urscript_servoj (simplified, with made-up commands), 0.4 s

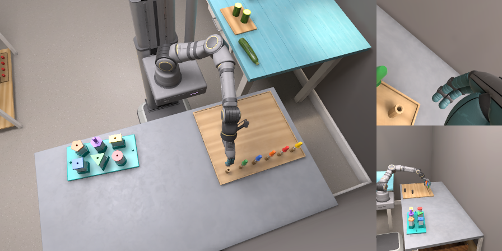R joints -66 56 -79 87 55 46 0, 592 109 968, 0 -1 -100, 96 -28 0, 43, tips 13 11 104, 21 67 105, 6 68 105. Torso joints 516. Base. Camera 822 -198 1988, -38 17 -91, 33 94 4
servoj([-1.1456, 0.9804, -1.3835, 1.5271, 0.9583, 0.7952, 0.0001])
rq_move(118)
set_thumb([0.013, 0.011, 0.104])
set_index([0.021, 0.067, 0.105])
set_middle([0.006, 0.068, 0.105])
set_torso([0.516])
set_base([0.000, 0.000, 0.0000])

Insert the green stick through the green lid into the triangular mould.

servoj([-1.0335, 1.1538, -1.3577, 1.1382, 0.9393, 0.9309, 0.2705])
set_index([0.020, 0.067, 0.105])
set_base([0.000, 0.000, -0.0001])
